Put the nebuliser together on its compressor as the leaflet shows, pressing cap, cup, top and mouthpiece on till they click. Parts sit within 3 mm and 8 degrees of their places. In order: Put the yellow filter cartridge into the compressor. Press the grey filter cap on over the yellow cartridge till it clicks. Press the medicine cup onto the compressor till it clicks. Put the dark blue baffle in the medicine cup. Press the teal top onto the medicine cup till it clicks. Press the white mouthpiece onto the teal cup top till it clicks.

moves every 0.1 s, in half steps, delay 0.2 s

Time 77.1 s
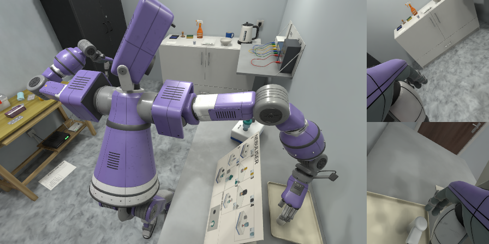C542 R594685324500600500435500424072t515503625i524590625m506590625r490540566e561582356 L382628512500600500472500404096t515512623i521394624m504394625r487393622e326607439

hold
hold
R500514500
R500530500502500502500t500502500i500498500m500498500
R500538502t500503500
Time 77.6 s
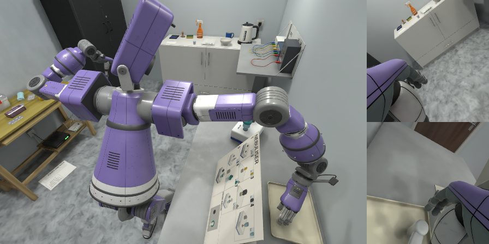C542 R594686324500600500434500425072t515503625i524590625m506590625r490540566e561584356 L382628513500600500472500404096t515512623i521394624m504394625r487393622e326607439

R502534500500500500500t501512500i500494500m500494499r500500498
R500520500t500502500i500499500m500499500r500500501
Rt500498500r500500501
Rr500500501
Rt500502500i500497500m500497500
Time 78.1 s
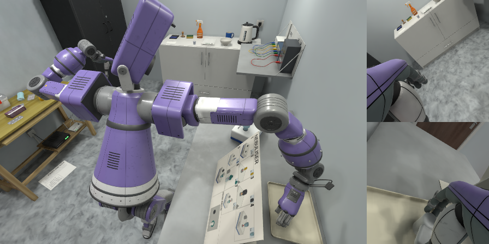C542 R594693324500600500434500425063t515509625i524587625m506587625r490540566e563589357 L382628513500600500472500404096t515512623i521394624m504394625r487393622e326607439

Ri500495500m500495500
hold
Rt500504500i500495500m500495500
Ri500495500m500495500
Rt500503500i500495500m500495500
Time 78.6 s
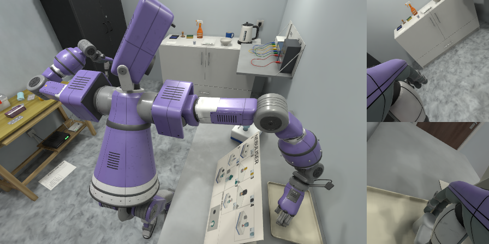C542 R594693324500600500434500425057t515511625i524582625m506582625r490540566e563589357 L382628513500600500472500404096t515512623i521394624m504394625r487393622e326607439

Rt500499500i500495500m501500500
Rt500509499i500497500m500497499r500500499
Rt501520497i499493499m500492498r500500497
Rt502528495i499489498m500488497
R500496500i499488498m500488497r500500497
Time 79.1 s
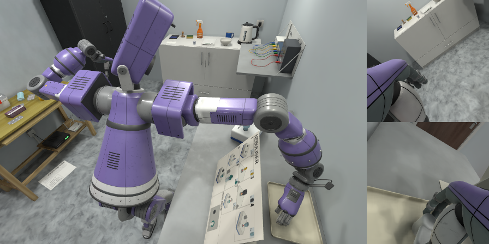C542 R594693324500600500434500425052t515512624i524579626m506580625r490540565e563589357 L382628513500600500472500404096t515512623i521394624m504394625r487393622e326607439

R502478502500498500500t502527495i499485498m500485497r500500497
R504456511500496500500
R514442533500486500500r500500497
R523438558500476500500
R530438575500468500500r500501497
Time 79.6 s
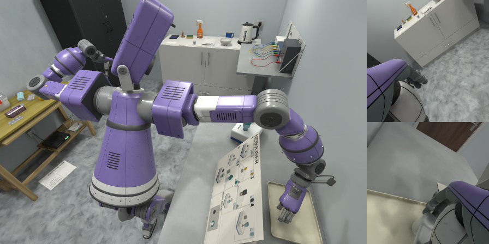C542 R595685327500600500438500422050t515513624i524578626m506579625r490540561e561582357 L382628512500600500472500404096t515512623i521394624m504394625r487393622e326607439

R532440586500462500500e487456512
R535444591500460502500
R537448591502460500500r500501498
R536448593502460500500
R534448593500460500500
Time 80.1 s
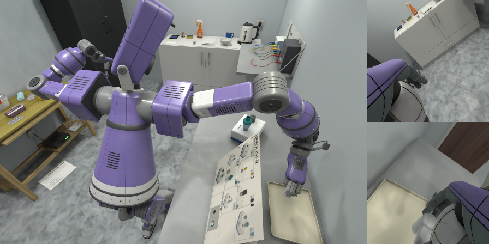C542 R604670349500600500467500406050t515513624i524578626m506578625r490541557e558572361 L382628513500600500472500404096t515512623i521394624m504394625r487393622e326607439

R532450592500460500500
R532450594500460500500
R523454597502460500500
R515458599502460500500
R500462600500460500500
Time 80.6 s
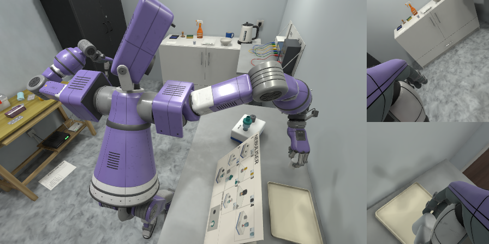C542 R612657373499600499502499400050t515513624i524578626m506578625r490542556e558567367 L382628513500600500472500404096t515512623i521394624m504394625r487393622e326607439

R490468598500460500500
R477472602502458500500
R466478605502458500500
R452484605502462500500
R443490601502464500500
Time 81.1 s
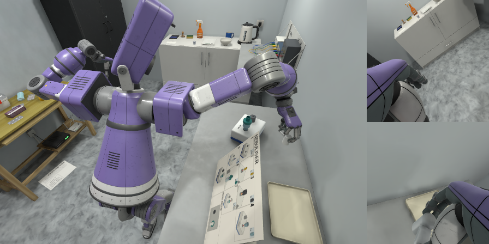C542 R608649399500600499538499408050t515513624i524578626m506578625r490542556e556563374 L382628512500600500472500404096t515512623i521394624m504394625r487393622e326607439

R438494596502466500500
R432498594500466500500
R433500589500468500500
R436500583502470500500
R441502578502472502500
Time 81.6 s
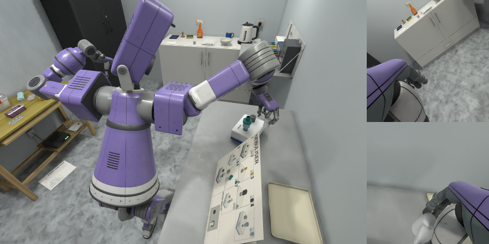C542 R592648424500600499565499424050t515513624i524578626m506578625r490542556e554559385 L382628513500600500472500404096t515512623i521394624m504394625r487393622e326607439

R447504569502476502500e501506537
R459506553502482502500e510518522
R472508535502488500500e509516514
R486508518
hold
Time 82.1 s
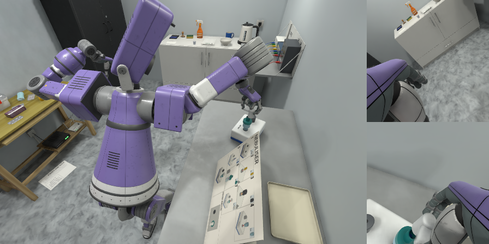C542 R580649440500600499578500438050t515513624i524578626m506578625r490542556e554560393 L382628513500600500472500404096t515512623i521394624m504394625r487393622e326607440

hold
hold
R500502500498498500500
R500504500
R500508500498500498500
R500512500
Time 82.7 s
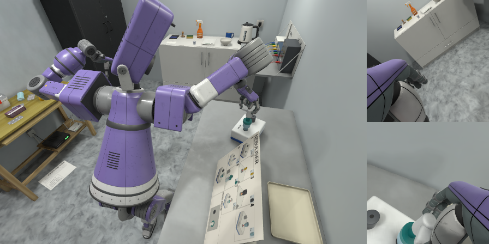C542 R579649441500600499579499439050t515513624i524578626m506578625r490542556e554561395 L382628513500600500472500404096t515512623i521394624m504394625r487393622e326607439

R500516500
R500518500
R500520500
R500520500t502521497i498489499m500490498r500501500
Rt501507500i499496500m500496500
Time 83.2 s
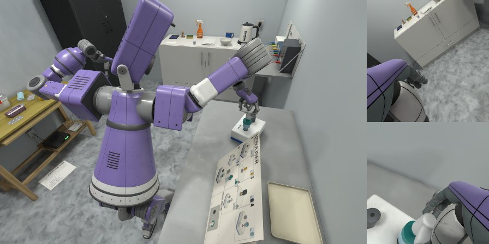C542 R579653441501600499579498439050t515513624i524578626m506578625r490542556e555562397 L382628513500600500472500404096t515512623i521394624m504394625r487393622e326607439

R500504500t500499500i500501500m500501500r500499500
R500498500t500499500i500501500m500501500r500499500
R500498500t500499500i500502500m500502500
R500494500t500498500i500502500m500502500
R500490500t500495500i500506500m500506500r500500502
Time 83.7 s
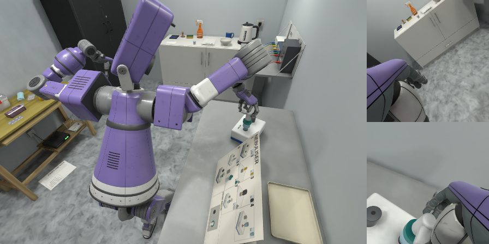C542 R579654441501600499579498439054t515511625i524580626m506580626r490542556e555562397 L382628513500600500472500404096t515512623i521394624m504394625r487393622e326607440

R500482500t500494500i500508500m500508500r500499505
R500474500t500496500r500499505
R498470500r500499506
R495470503r500499505
R490482510i499500500
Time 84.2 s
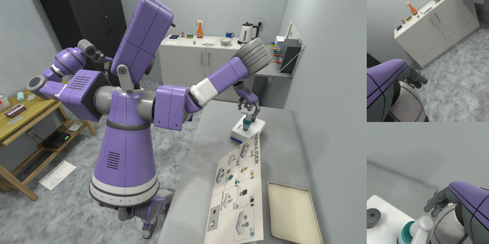C542 R579650441501600499579498438068t515505625i524588626m506588626r490541561e554560395 L382628513500600500472500404096t515512623i521394624m504394625r487393622e326607440

R483492515502500502500r500500502
R478502516r500500501
R481506514e504510509
R488516510e511520506
R495524503e516524503
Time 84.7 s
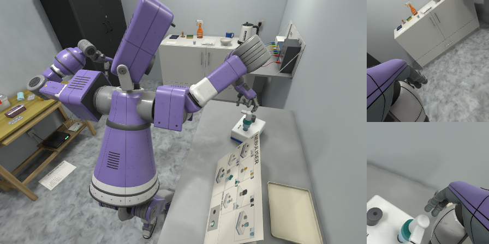C542 R575647444500600499579500439069t515505625i523588626m506589626r490540565e553560397 L382628513500600500472500404096t515512623i521394624m504394625r487393622e326607439

R500528500
R500528500502500500500
R500536500
R500540500m501498501
R502532500
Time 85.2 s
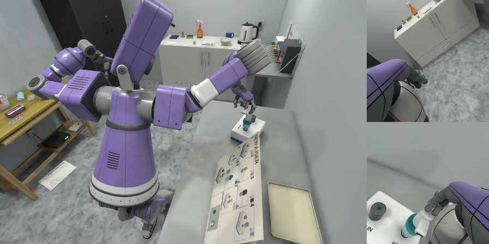C542 R574651445501600499579498439070t515505625i523589626m506590625r490540566e555563399 L382628512500600500472500404096t515512623i521394624m504394625r487393622e326607439

Ri501499500
R502514500i501498500
R502498500m501497502
R502484500
R500474500
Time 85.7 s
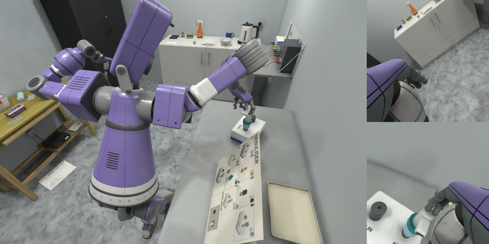C542 R574652445503600498579497438069t515505625i524589625m506589624r490540566e555563399 L382628512500600500472500404096t515512623i521394624m504394625r487393622e326608440

R500478500i499500500m500501500
hold
Ri500501500
R500500500
R500496498i500501500m500501499
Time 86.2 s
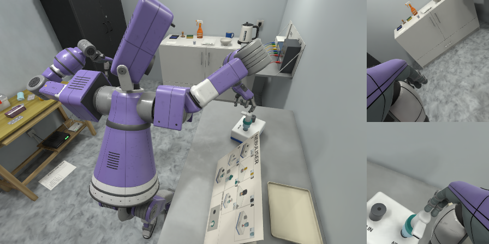C542 R574649445500600500579500439068t515505625i523588625m507588626r490540566e555562397 L382628513500600500472500404096t515512623i521394624m504394625r487393622e326607439

R499480496i500501500
R498462491
R492454470
R486456446
R483460431
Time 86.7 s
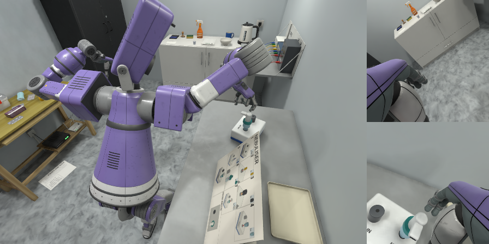C542 R574643444500600500579500439069t515505625i524589625m507589625r490540566e554560391 L382628513500600500472500404096t515512623i521394624m504394625r487393622e326607439

R485466432
R487474442
R490482457
R495490476
hold
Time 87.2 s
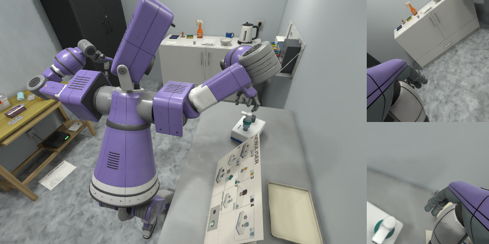C542 R570634428500600501579500439069t515505625i524589625m507589625r490540566e553558373 L382628512500600500472500404096t515512623i521394624m504394625r487393622e326607440

hold
hold
hold
hold
hold
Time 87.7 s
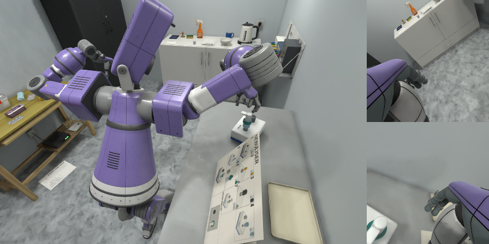C542 R570634426500600500579500439069t515505625i524589625m507589625r490540566e552557372 L382628513500600500472500404096t515512623i521394624m504394625r487393622e326607440

hold
hold
hold
hold
hold
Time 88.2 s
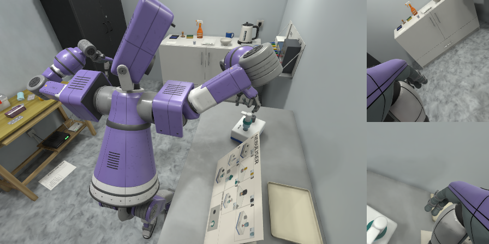C542 R570634426500600500579500439069t515505625i524589625m507589625r490540566e552557372 L382628513500600500472500404096t515512623i521394624m504394625r487393622e326607439

hold
hold
hold
hold
hold
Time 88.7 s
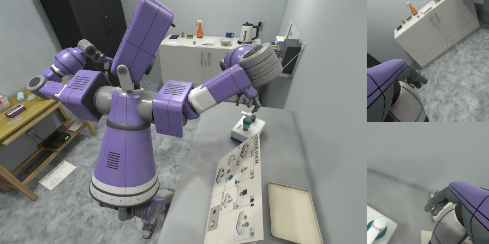C542 R570634426500600500579500439069t515505625i524589625m507589625r490540566e552557372 L382628513500600500472500404096t515512623i521394624m504394625r487393622e326607439

done
